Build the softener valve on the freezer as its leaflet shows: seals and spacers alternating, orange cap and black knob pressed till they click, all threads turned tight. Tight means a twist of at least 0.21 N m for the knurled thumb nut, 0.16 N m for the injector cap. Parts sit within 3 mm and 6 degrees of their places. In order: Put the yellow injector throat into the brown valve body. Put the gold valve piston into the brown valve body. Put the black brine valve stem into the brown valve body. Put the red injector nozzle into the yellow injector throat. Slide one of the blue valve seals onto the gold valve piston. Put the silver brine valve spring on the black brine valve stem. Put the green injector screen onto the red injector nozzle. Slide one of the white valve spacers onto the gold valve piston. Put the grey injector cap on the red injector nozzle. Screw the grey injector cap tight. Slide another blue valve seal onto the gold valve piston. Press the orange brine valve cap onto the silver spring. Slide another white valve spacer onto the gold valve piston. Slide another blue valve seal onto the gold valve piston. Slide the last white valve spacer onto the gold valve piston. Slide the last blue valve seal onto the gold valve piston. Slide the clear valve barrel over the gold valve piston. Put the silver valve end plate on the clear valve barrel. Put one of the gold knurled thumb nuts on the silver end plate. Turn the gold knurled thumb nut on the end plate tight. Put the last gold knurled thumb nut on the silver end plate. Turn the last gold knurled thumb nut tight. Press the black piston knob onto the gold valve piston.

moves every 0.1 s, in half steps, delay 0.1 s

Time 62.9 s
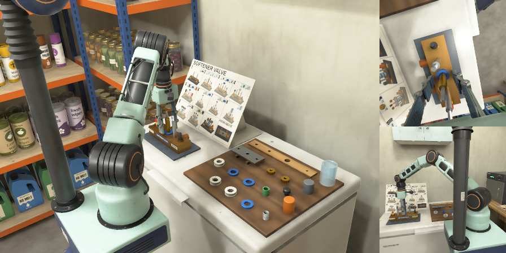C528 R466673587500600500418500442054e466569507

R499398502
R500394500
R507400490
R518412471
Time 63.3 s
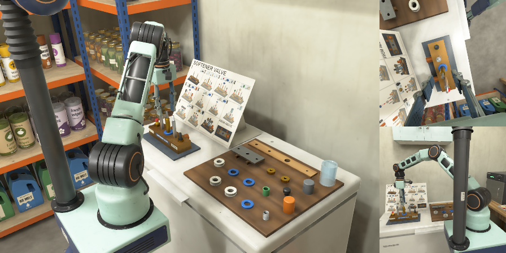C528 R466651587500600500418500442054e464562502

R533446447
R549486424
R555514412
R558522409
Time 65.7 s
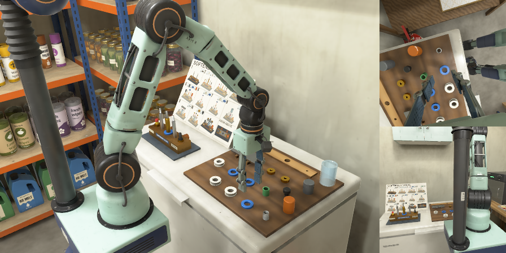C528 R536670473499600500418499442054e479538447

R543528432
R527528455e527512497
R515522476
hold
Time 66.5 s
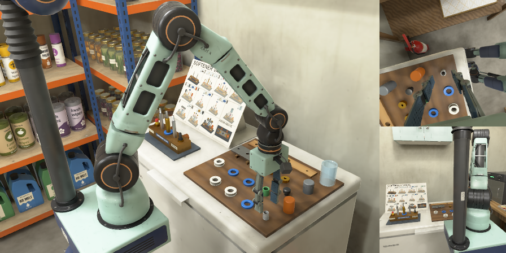C528 R544676459500600500418500442053e488541443

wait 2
R498512499500500500485
R498524499
R500534497
R498536499
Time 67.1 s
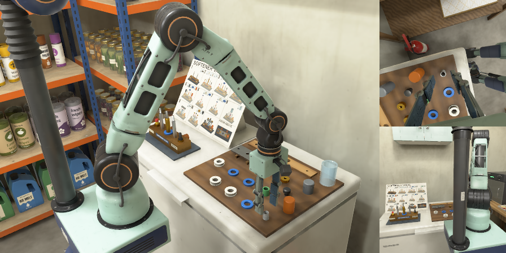C528 R544679459500600500418500442043e490542444

R498532499
R498526499
R498514499
R500504500
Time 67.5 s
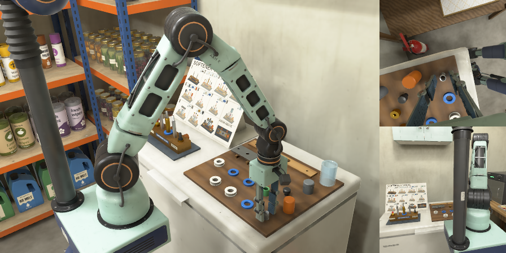C528 R544686459500600499418499442039e494545445

hold
hold
R500500500500500500461
hold
hold
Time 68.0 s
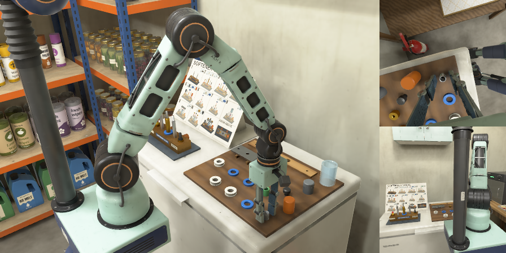C528 R544686459500600499418500442037e495546445

hold
hold
hold
R500490500
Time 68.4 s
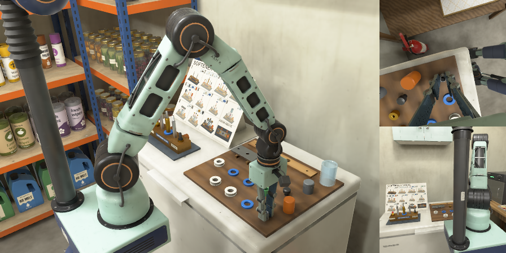C528 R544686459500600499418500442018e495546445

R500470503
R489456519
R473452545
R460460567
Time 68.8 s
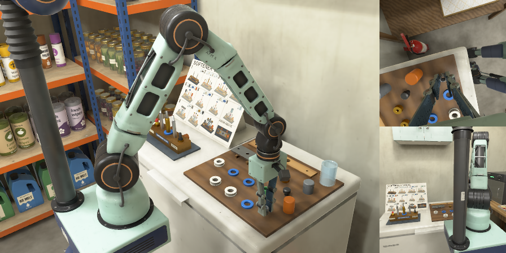C528 R543681460500600500418500442017e490543444

R451472583
R446484587
R445488588
R446488589
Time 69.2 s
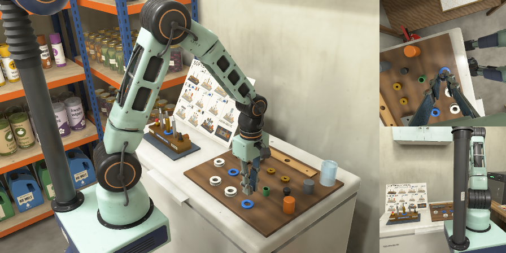C528 R533674478500600499418500442017e481539450

R445488591
R446488589
R447488588
R447488588
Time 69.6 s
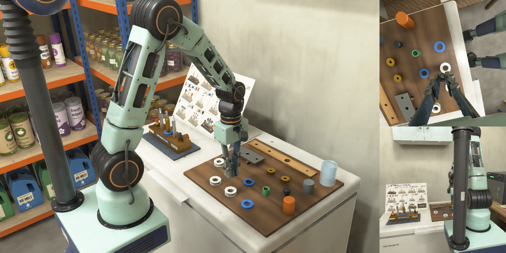C528 R521671498500600499418500442017e477538456

R446488589
R445488591
R446488589
R446488589
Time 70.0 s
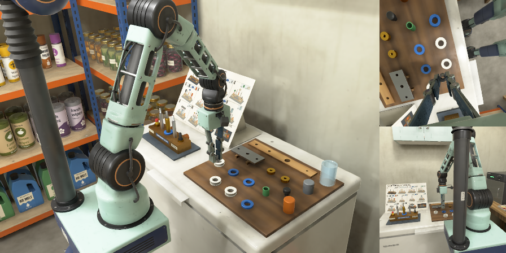C528 R509669517500600499418500442017e474540464

R446486589
R446488589
R446488589
R446488589
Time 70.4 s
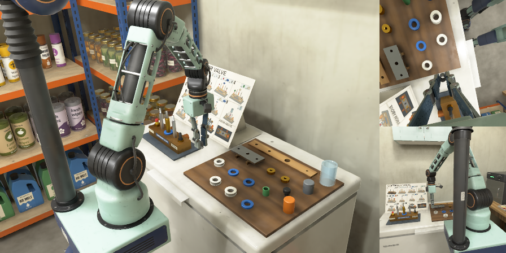C528 R497666537500600499418499442017e472543473

R445488588
R447490588
R451492583
R459498569
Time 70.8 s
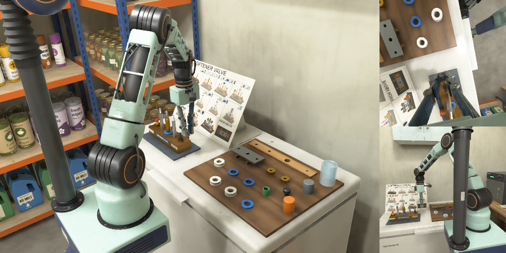C528 R486663557500600499418499442017e470548484

R472510546
R484512526
hold
hold
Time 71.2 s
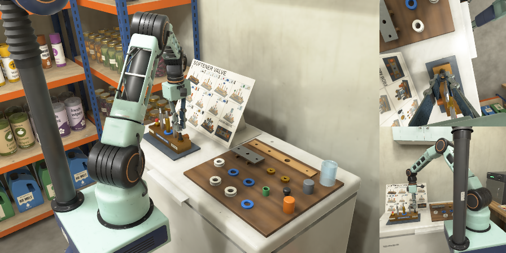C528 R479664568500600499418500442017e468554492

R501500498
hold
hold
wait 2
R500510500
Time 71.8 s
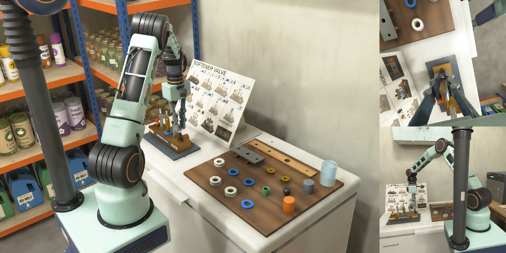C528 R479664568500600500418500442017e469554492

R500520500
R502522501
R502516501
R501520498
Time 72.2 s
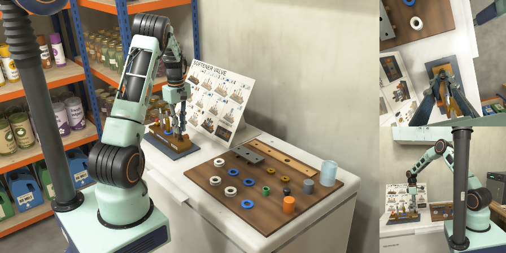C528 R479668569500600500418500442017e469555493

R500528497
R500528500
R500518500
R500508500
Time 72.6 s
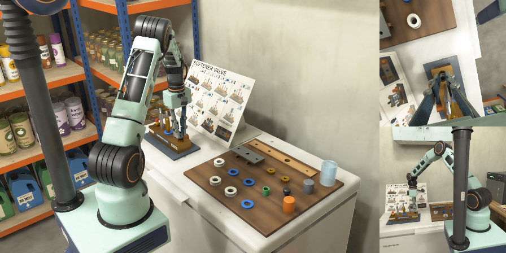C528 R479673568500600500418500442017e470557495

hold
hold
R499504502500500500525
hold
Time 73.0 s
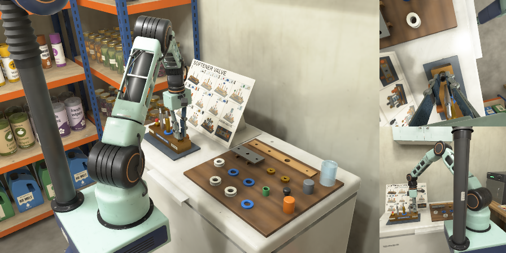C528 R479673568500600500418500442017e470557495

hold
hold
hold
hold
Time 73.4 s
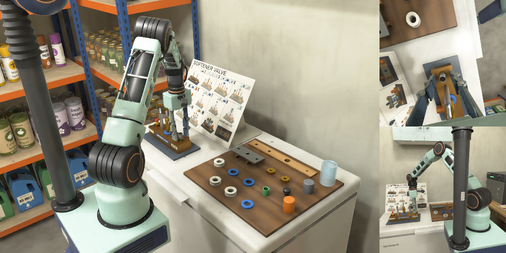C528 R479674569500600500418500442043e470557495

R500490500
R500470500
R503444495
R510418490
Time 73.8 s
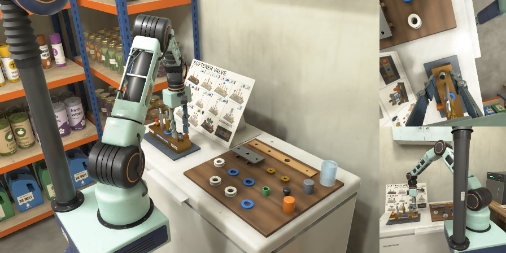C528 R479669569500600500418500442043e469556494

R525418471e490462456
R547440448
R563470429
R571496421
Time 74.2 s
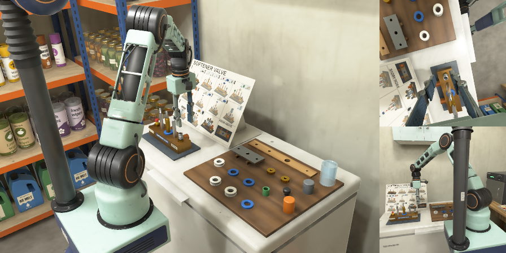C528 R486654560500600501418501442043e468548484

R572512419
R572516419
R572518419
R571518421
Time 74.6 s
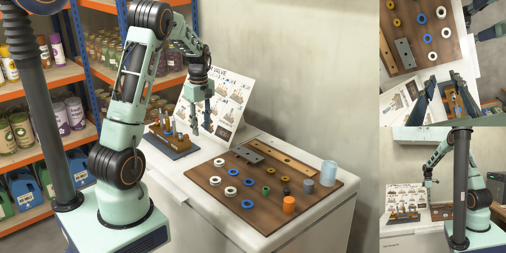C528 R502657542500600500418500442043e472543473

R571516421
R571516421
R574518420
R571518421
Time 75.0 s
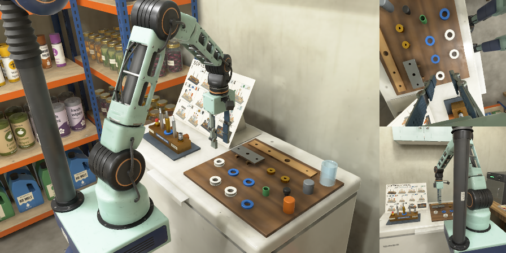C528 R518661524500600500418500442043e476541466

R571518421
R570516422
R571516421
R571518421
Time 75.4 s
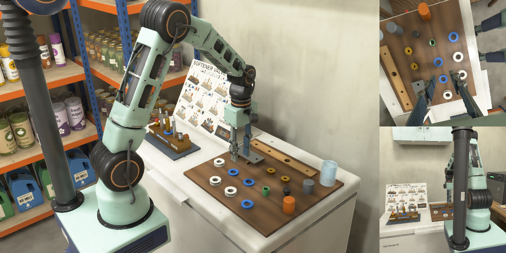C528 R534664506500600500418500442043e481541460

R569524424
R561534431
R547540448
R525542471
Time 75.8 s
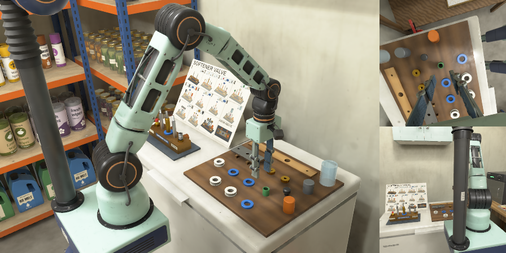C528 R548671490499600500418500442043e490544455

R510532490
hold
hold
hold
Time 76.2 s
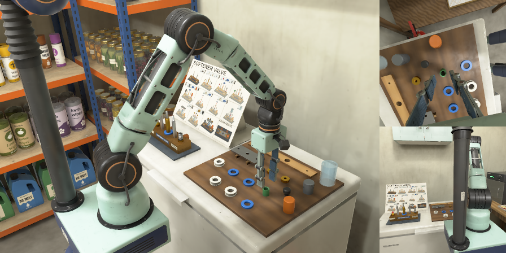C528 R550676488500600500418500442043e494547455

R500500500
hold
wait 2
R500512500
R498526499
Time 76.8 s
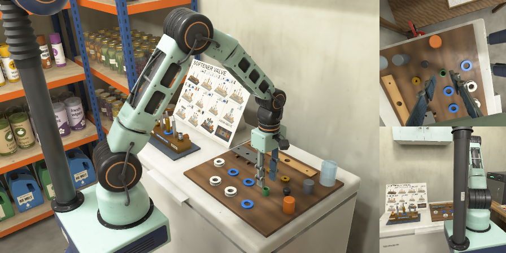C528 R550676488500600500418500442043e494547455

R498534499
R498536499
R500534500
R500526500
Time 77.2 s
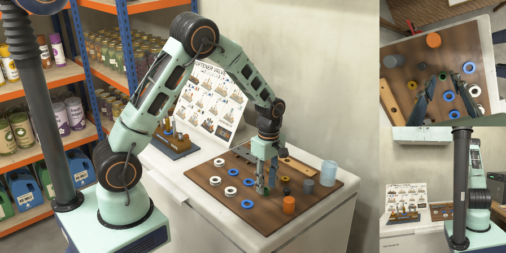C528 R550684487500600500418500442043e497550457

R500514500
hold
hold
hold
R500500500500500500460
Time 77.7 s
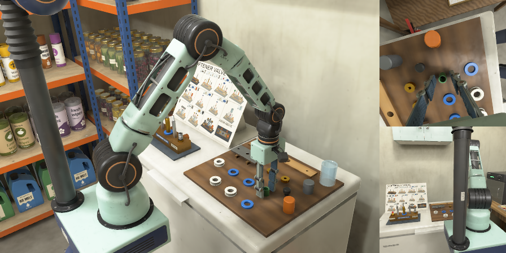C528 R550686487500600500418500442043e499552458

R500500500500500500460
R500500500500500500460
hold
hold
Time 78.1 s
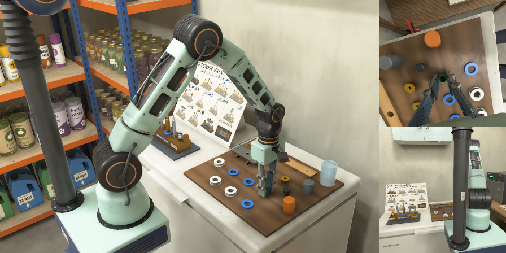C528 R550686487500600500418500442022e499552458

hold
R502488501
R500470503
R489448512
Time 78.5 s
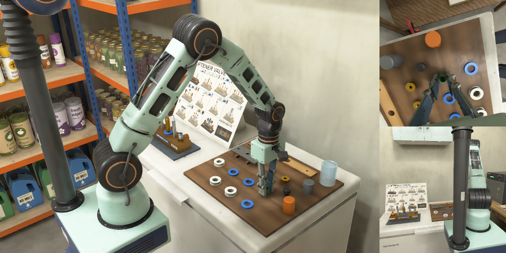C528 R550685488500600500418500442021e499551457

R475432529
R459432547
R446444565
R437460575
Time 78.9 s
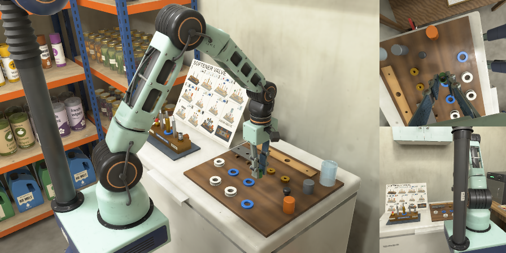C528 R543671495501600500418500442021e490545457

R434472578
R433478580
R433478580
R432476582
